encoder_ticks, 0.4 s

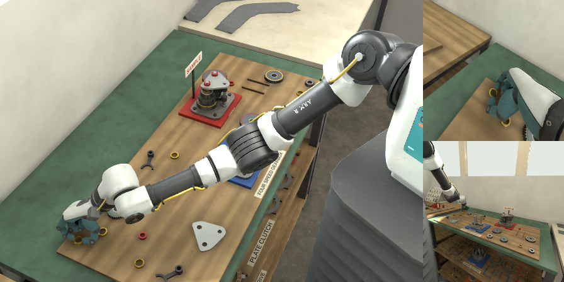R joints 27 26 48 8 -40 52, 555 -528 23, 25 18 -95, 58 -81 0, 10, tips 17 30 106, 18 65 107, 6 45 63, -10 43 56, -22 42 51. Torso joints 400. Camera 740 222 1074, -45 -55 -70, -78 63 1
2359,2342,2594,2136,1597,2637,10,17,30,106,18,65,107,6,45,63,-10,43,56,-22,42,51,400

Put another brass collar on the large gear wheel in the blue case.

2238,2431,2846,2344,1488,2471,0,18,33,105,18,61,105,6,45,64,-11,43,56,-21,41,52,400
